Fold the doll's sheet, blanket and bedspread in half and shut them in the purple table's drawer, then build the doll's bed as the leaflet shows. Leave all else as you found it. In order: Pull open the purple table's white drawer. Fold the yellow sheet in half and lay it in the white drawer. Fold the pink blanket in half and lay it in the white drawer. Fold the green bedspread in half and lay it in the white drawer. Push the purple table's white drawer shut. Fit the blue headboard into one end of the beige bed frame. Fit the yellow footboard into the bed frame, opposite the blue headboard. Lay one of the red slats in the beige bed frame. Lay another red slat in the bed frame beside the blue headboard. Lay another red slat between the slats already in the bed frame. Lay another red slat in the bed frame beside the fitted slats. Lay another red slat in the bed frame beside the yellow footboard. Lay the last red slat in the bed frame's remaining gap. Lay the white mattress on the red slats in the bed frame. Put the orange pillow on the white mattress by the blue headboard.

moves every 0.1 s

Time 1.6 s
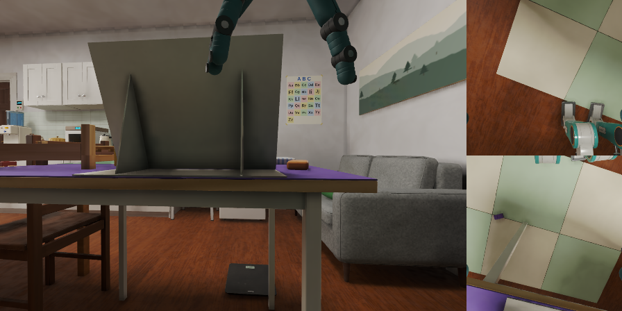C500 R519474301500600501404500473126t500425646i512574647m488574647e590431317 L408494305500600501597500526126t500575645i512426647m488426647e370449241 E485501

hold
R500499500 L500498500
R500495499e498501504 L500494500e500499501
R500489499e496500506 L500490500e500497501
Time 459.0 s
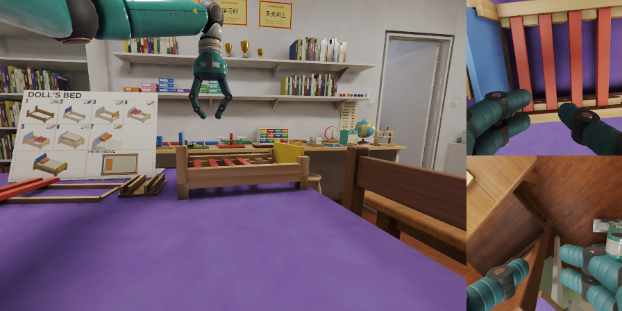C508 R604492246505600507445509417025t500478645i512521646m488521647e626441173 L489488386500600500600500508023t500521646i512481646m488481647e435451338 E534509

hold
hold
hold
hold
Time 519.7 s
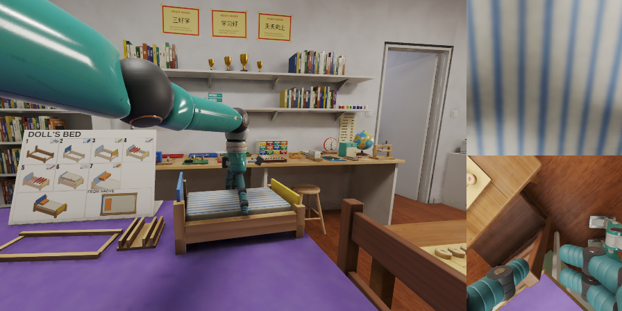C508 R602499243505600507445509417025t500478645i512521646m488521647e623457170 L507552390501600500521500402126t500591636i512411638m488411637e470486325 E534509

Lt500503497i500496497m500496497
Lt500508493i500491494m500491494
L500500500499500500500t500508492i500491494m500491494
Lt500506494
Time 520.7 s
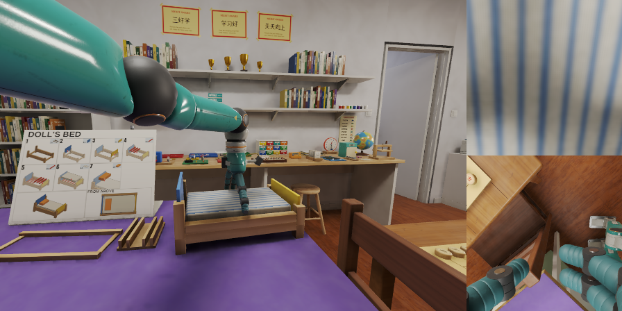C508 R602499243505600507445509417025t500478645i512521646m488521647e623457170 L506552390501600499521499402126t500600627i512401631m488401631e472485324 E534509

L502484499501499500500
L501478498
L499477497
L498474497
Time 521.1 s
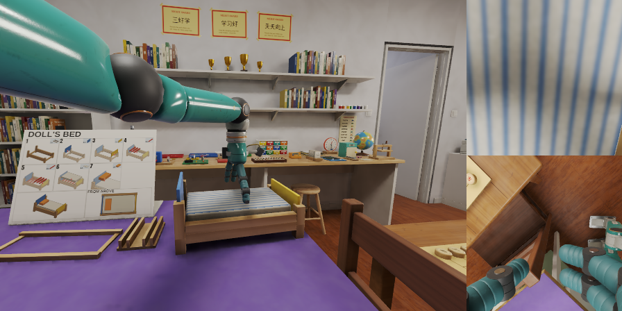C508 R602499243505600507445509417025t500478645i512521646m488521647e623457170 L507544389501600501522500402126t500600627i512401631m488401631e465483326 E534509

L496475497
L495478496
L495482496
L497490498
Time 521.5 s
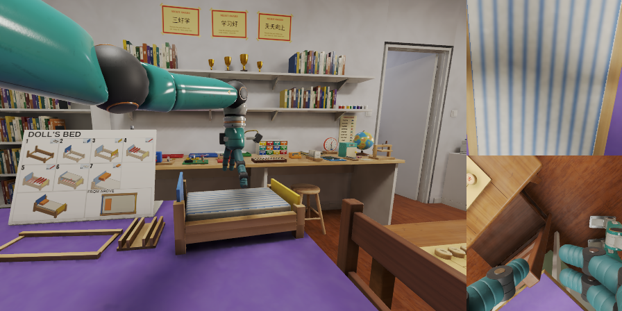C508 R602499243505600507445509417025t500478645i512521646m488521647e623457170 L505534388501600501522500402126t500600627i512401631m488401631e459480328 E534509

hold
hold
L500500500
Lt500497504i500505503m500505503
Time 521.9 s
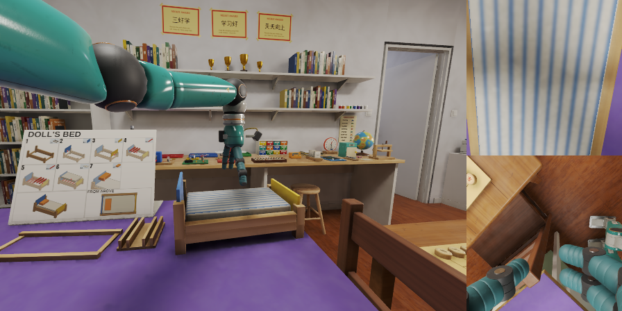C508 R602499243505600507445509417025t500478645i512521646m488521647e623457170 L505533388501600500522500402126t500600627i512401631m488401631e459480328 E534509

L499498499500499500500t500489510i500513508m500513508
L497497499500498500500t500489510i500513508m500513508
L495494498500496500500t500487510i500511508m500512508
L492491497500494500500t500487509i500512508m500512508
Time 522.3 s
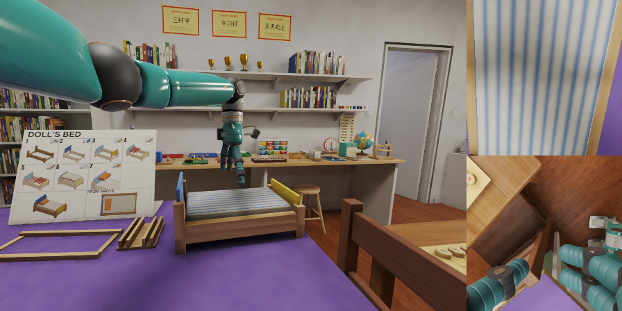C508 R602499243505600507445509417025t500478645i512521646m488521647e623457170 L503531387501600500526500403126t500587638i512414639m488414639e457480328 E534509

L489486495500491500500t500487508i500512507m500511507
L487484494500488501500t500491505i500508504m500508504
L485482493499486501500t500494502i500505502
L483481492499485500500t500501500i500502501m500502501
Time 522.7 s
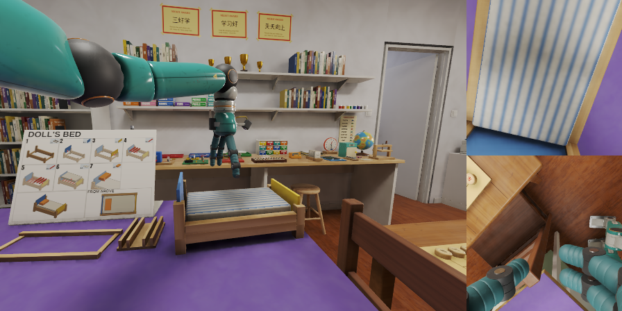C508 R602499243505600507445509417025t500478645i512521646m488521647e623457170 L497524384500600500543500410126t500576644i512424645m488424645e449478329 E534509

L481483493500484500500t500500501i500502502m500502502
L480486493500483500500t500499501i500503502m500503502
L480491493499483500500t500497501i500507503m500507503
L480494494499483500500t500486504i500514504m500514504
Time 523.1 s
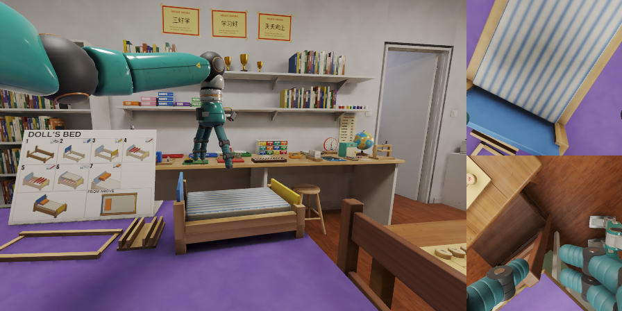C508 R602499243505600507445509417025t500478645i512521646m488521647e623457170 L489519381500600500564500423126t500575645i512428647m488428647e439477329 E534509

L481497494499483501500t500495502i500503501m500502501e479496497
L481498495500483501500t500501500i500497499m500497499
L481498495500482500500
L481498495500482500500t500504498
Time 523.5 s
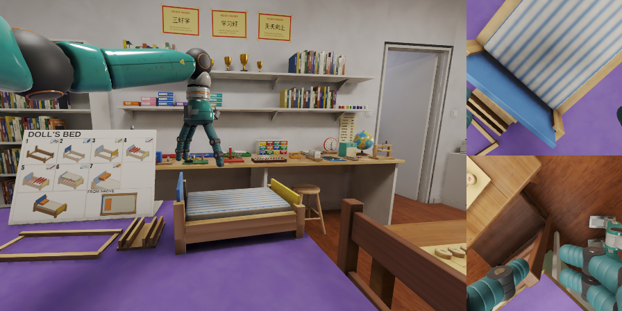C508 R602499243505600507445509417025t500478645i512521646m488521647e623457170 L481518379500600500582500443126t500573646i512429647m488428647e430476328 E534509

L482498495500483500500i500498499
L481498495500483500500
L481498495500483500500
L481499495499483500500
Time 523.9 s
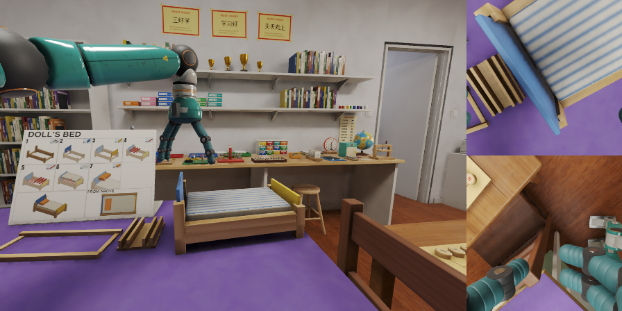C508 R602499243505600507445509417025t500478645i512521646m488521647e623457170 L473517377500600500594500466126t500574645i512427647m488428647e421475326 E534509

L481499495499483500500
L481499496500483500500
L481499495500483500500
L480499495500483500500
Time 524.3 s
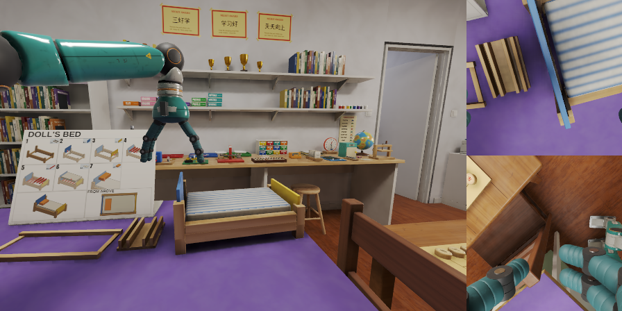C508 R602499243505600507445509417025t500478645i512521646m488521647e623457170 L464516375500600500600500491126t500574645i512427647m488428647e414474323 E534509

L479499496500483500500
L479500496500483500500
L479500496500483500500
L479500496500483500500
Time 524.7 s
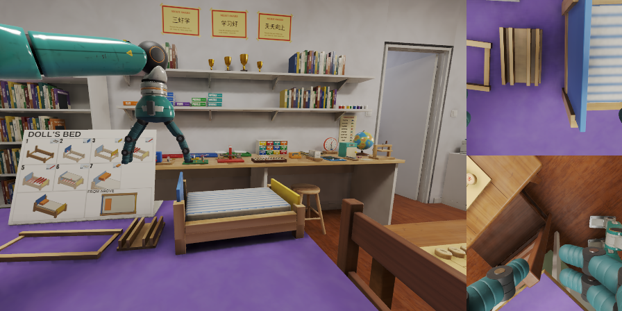C508 R602499243505600507445509417025t500478645i512521646m488521647e623457170 L455516373500600500599500516126t500574645i512427647m488428647e406472319 E534509

L478500496500483500500
L478500496500483500500
L477500496500483500500
L477500496499483500500
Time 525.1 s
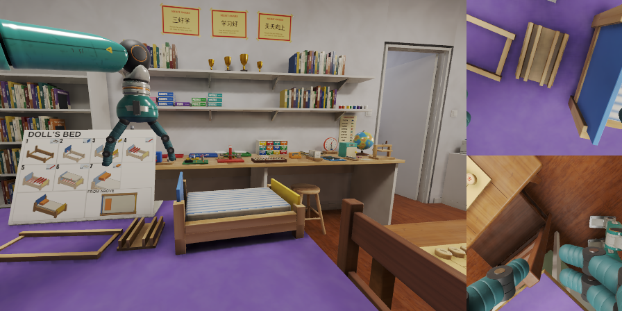C508 R602499243505600507445509417025t500478645i512521646m488521647e623457170 L445516371500600500591500541126t500574645i512427647m488428647e399468314 E534509

L476500496500483500500
L476500495500483500500
L476500495500483500500
L476500496500483500500
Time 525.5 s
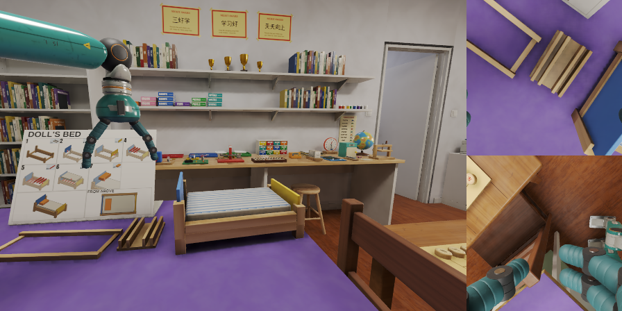C508 R602499243505600507445509417025t500478645i512521646m488521647e623457170 L435517369500600500578500563126t500574645i512427647m488428647e392463309 E534509

L475500496500483500500
L475501496500483500500
L475501496500483500500
L475501496500483500500
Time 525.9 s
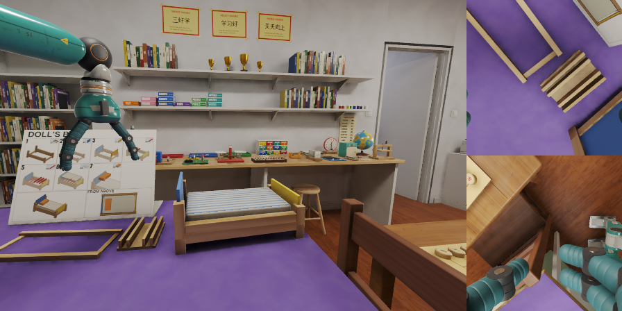C508 R602499243505600507445509417025t500478645i512521646m488521647e623457170 L424517367500600501559499581126t500574645i512427647m488428647e388456302 E534509

L474501496500483501500
L475501496500484501500
L478500497500486500500
L480500497500488500500
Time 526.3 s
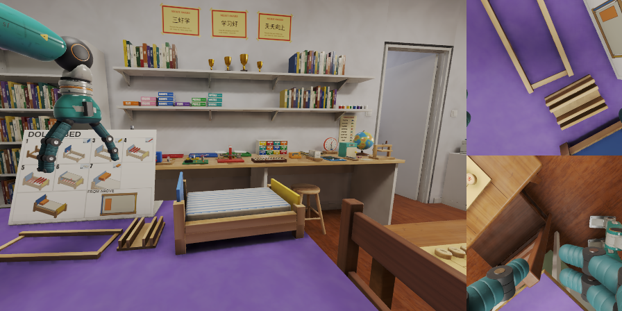C508 R602499243505600507445509417025t500478645i512521646m488521647e623457170 L414517366500600500540500592126t500574645i512427647m488428647e386449297 E534509

L484501498500490500500
L487501498500492500500
L492500499500495500500
L495500500500497500500
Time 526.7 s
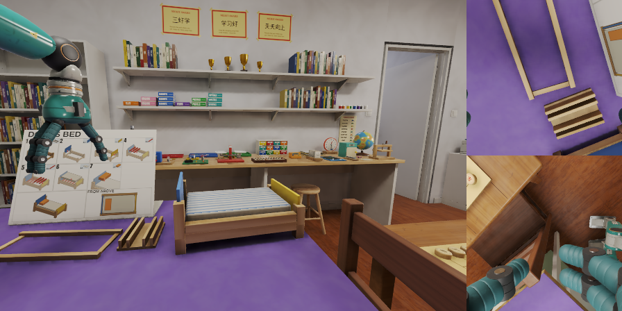C508 R602499243505600507445509417025t500478645i512521646m488521647e623457170 L410517365500600500530500595126t500574645i512427647m488428647e386445295 E534509

hold
hold
L500500499
hold
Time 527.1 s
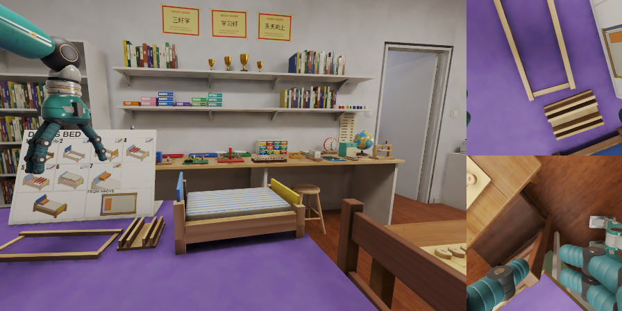C508 R602499243505600507445509417025t500478645i512521646m488521647e623457170 L409518365500600500529500596126t500574645i512427647m488428647e386445295 E534509

B500501500
B496505502
B489513506
B481521511
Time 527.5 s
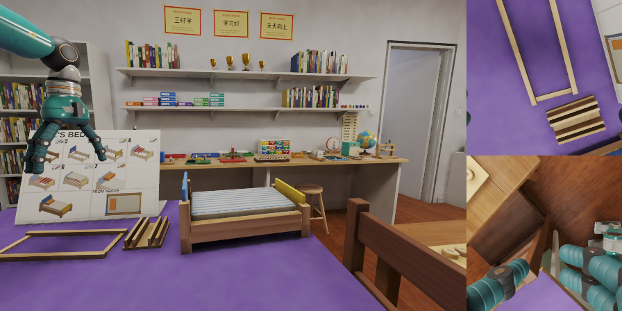C508 R602499243505600507445508417025t500478645i512521646m488521647e624457170 L409517365499600500529500596126t500574645i512427647m488428647e387445295 E534509

B477526513
B477526513
B480522511
B486515508
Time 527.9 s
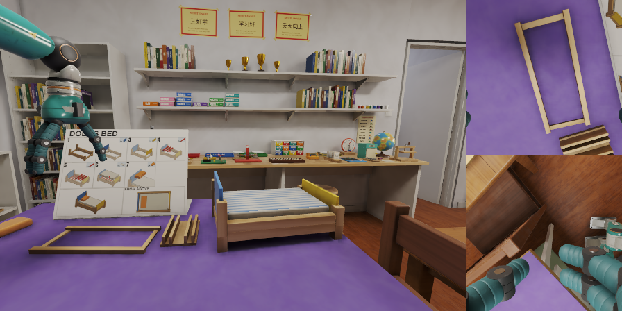C508 R602499243505600507445509417025t500478645i512521646m488521647e625457170 L409518365500600500529500596126t500574645i512427647m488428647e388445295 E534509

B494507503
hold
hold
hold
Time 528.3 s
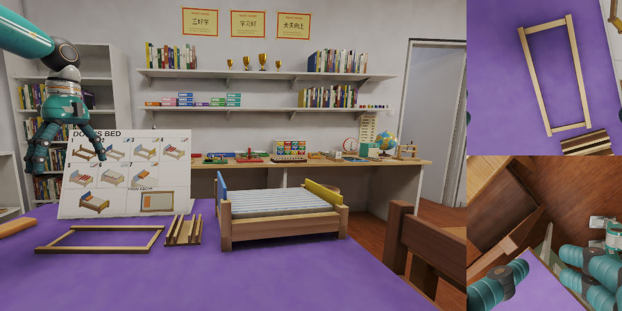C508 R602499243505600507445509417025t500478645i512521646m488521647e623457170 L409517365500600500529500596126t500574645i512427647m488428647e386445295 E534509

hold
hold
hold
hold
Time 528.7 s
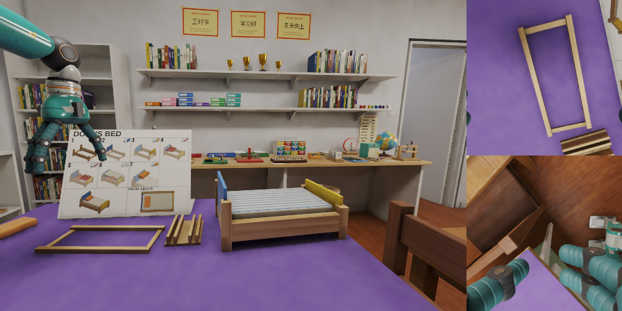C508 R602499243505600507445509417025t500478645i512521646m488521647e623457170 L409518365500600500529500596126t500574645i512427647m488428647e386445295 E534509

R500501500 L500501500
R500507501499500501500e503510503 L500507500499500501500e504501502
R501517501e507523507 L500516500e510500504
R501525501498500501500e509534508 L501525500498500501500e518498505
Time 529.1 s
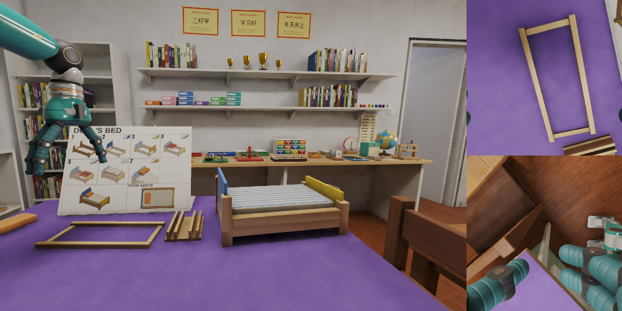C508 R603500244504600506445507417025t500478645i512521646m488521647e625457172 L409518365499600499529502596126t500574645i512427647m488428647e388441296 E534509

R501526500e509535506 L501526501e521496504
R500526500e507533504 L500525500e520500504
R499523499e505530502 L499522500501500499500e517503502
R499519499e504527502 L500519500e515505501
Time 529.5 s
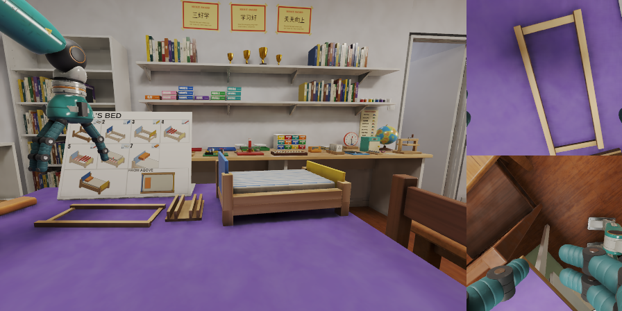C508 R603498245504600505445507416025t500478645i512521646m488521647e629459176 L410517366499600498529502596126t500574645i512427647m488428647e397429299 E534509

R500515500501500500500e503523502 L500516501e513507500
R500516500e503524502 L500516500e512510500
R500518500e503526503 L500518500501500499500e511511499
R499517499501500500500e504528504 L500517500e510511499
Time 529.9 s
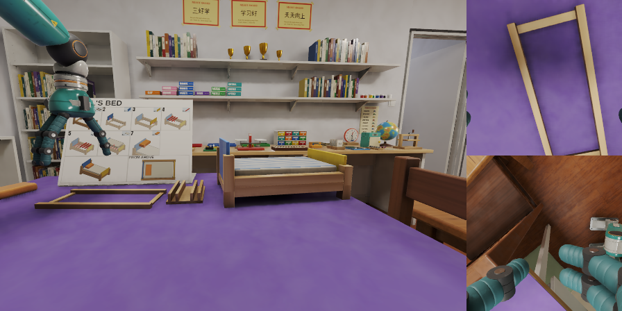C508 R604495246504600506445507417025t500478645i512521646m488521647e631459178 L411514367500600499529501596126t500574645i512427647m488428647e403422301 E534509

R499512499501500499500e503526505 L500512500e509510498
Re503519506 L500505500501500500500e507507497
Le503502498
hold
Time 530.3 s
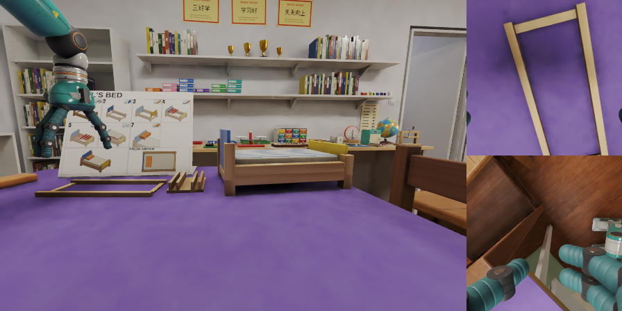C508 R604491246505600507446509417025t500478645i512521646m488521647e632461180 L411510368500600501529499596126t500574645i512427647m488428647e406419300 E534509

hold
hold
L493501500500500501500
L484501499501499502500
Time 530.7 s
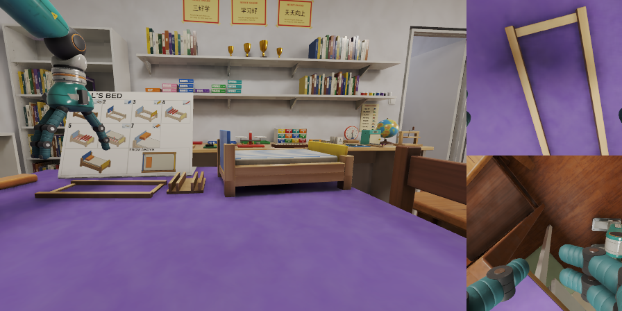C508 R604492246505600507446509417025t500478645i512521646m488521647e632461180 L409510368499600501529500596126t500574645i512427647m488428647e406420300 E534509

L472501499501498504500
L462502499501497506500
L457503501501496507500
L457503503502497507500
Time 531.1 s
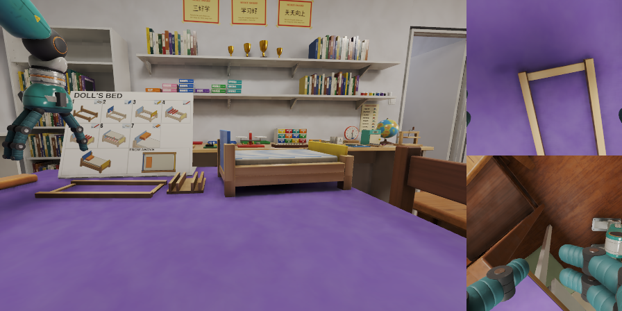C508 R604492246505600507446509417025t500478645i512521646m488521647e632461180 L393511368491600502524500597126t500574645i512427647m488428647e406420300 E534509

L458504505502497506500
L459505506501497506500
L460506508501498505500
L462507509501499504500
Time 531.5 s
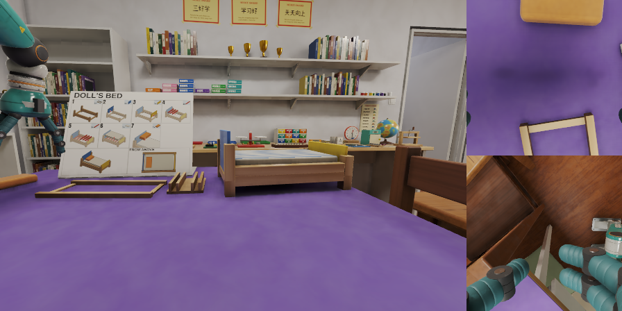C508 R604492246505600507446509417025t500478645i512521646m488521647e632461180 L375513371483599504521500598126t500574645i512427647m488428647e403424302 E534509

L463507510501499503500
L464507511501499503500
L466509513
L467511515
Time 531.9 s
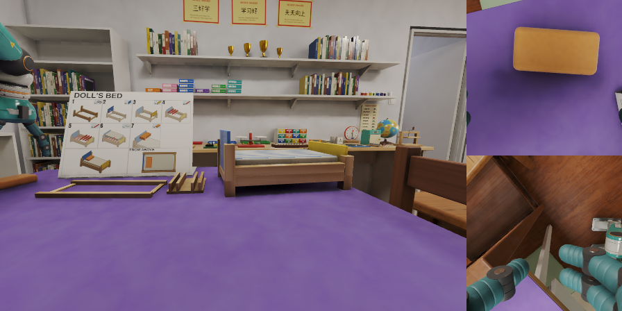C508 R604492246505600507446509417025t500478645i512521646m488521647e632461180 L360517376481598504520500598126t500574645i512427647m488428647e399434307 E534509

L468515518
L471517520
L478515517
L486510511
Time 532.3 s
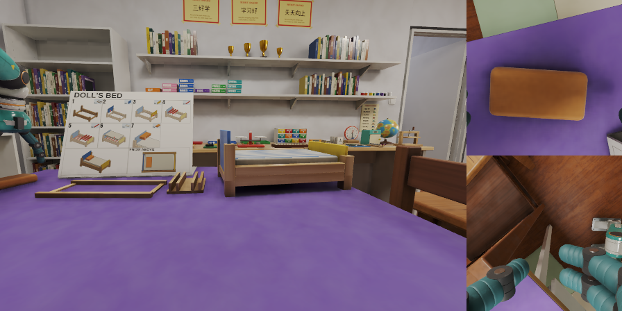C508 R604492246505600507446509417025t500478645i512521646m488521647e632461180 L349523383481598504520500598126t500574645i512427647m488428647e397454315 E534509

L493504505
L498501502
hold
hold
hold
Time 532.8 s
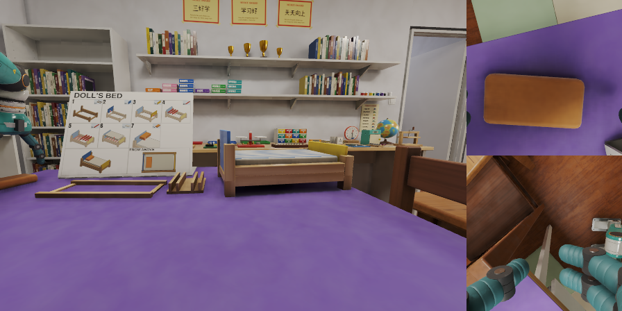C508 R604492246505600507446509417025t500478645i512521646m488521647e632461180 L348524384480598504520500598126t500574645i512427647m488428647e397458317 E534509

hold
L499502498t500497501i500502501m500501501
L499504497t500489503i500508502m500507502
L500506496t500497501i500502501m500502501
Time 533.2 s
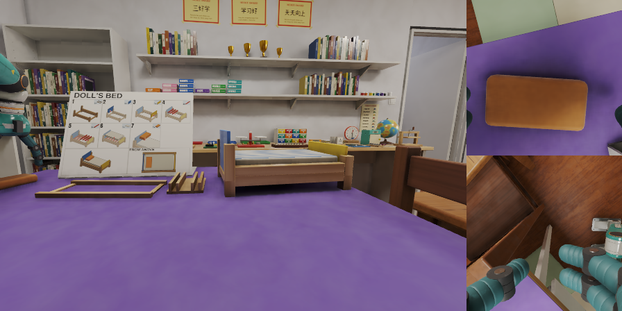C508 R604492246505600507446509417025t500478645i512521646m488521647e632461180 L348525383480598504520500598120t500568647i512431648m488431648e397457316 E534509

L500508495499501500500t500489503i500508502m500508502
L499508495t500503498i500499498m500499498
L499508496t500497500i500503500m500502500
L499509498t500488502i500509502m500509502
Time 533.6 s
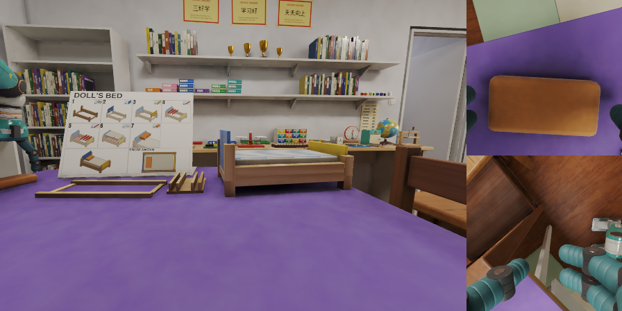C508 R604492246505600507446509417025t500478645i512521646m488521647e632461180 L348529381480598504521501598116t500566647i512434648m488433648e396456315 E534509

L500509500t500504499i500498499m500498499
L500510500t500506498
L500509500
L500508500
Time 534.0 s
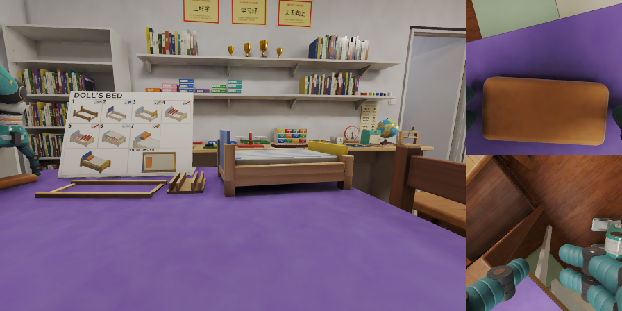C508 R604492246505600507446509417025t500478645i512521646m488521647e632461180 L347533381480598504521501598120t500569646i512432647m488432647e396458316 E534509

L500506500
Li500499500
L500501500
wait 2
Lt500491500i500508500m500508500
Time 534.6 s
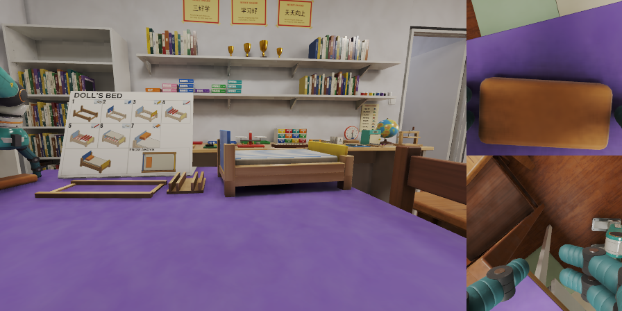C508 R604492246505600507446509417025t500478645i512521646m488521647e632461180 L347534381480598504521501598122t500570646i512431647m488431647e396459316 E534509

Lt500488500i500512500m500511500
Lt500489500i500511500m500511500
Li500511500
Lt500500502i500502501m500501501
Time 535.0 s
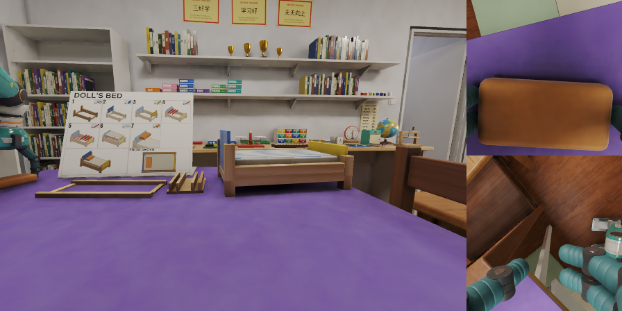C508 R604492246505600507446509417025t500478645i512521646m488521647e632461180 L347534381480598504521501598106t500563645i512439646m488439647e396459316 E534509

Lt500493503i500505502m500505502
Lt500487503i500507502m500508502
hold
Lt500486501i500511501m500510501
Lm500511501
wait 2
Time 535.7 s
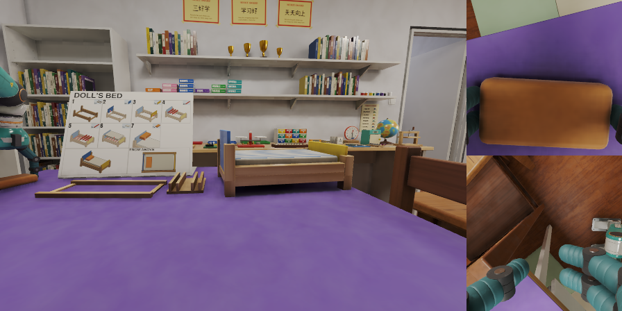C508 R604492246505600507446509417025t500478645i512521646m488521647e632461180 L347534381480598504521501598105t500563646i512441647m488440647e396459316 E534509

hold
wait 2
Le503497502
hold
hold
